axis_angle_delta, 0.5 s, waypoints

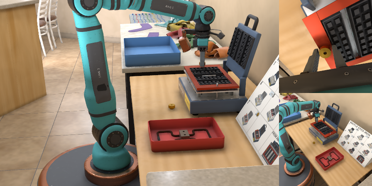R 401 330 139, 0 0 -100, 22 -98 0, 34. Camera 764 -1367 639, -35 87 -35, 93 36 -3

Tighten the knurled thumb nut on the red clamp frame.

position: 0.0 0.0 0.0; rotation: -0.01 0.02 -1.00 6.4; gripper: 0.0
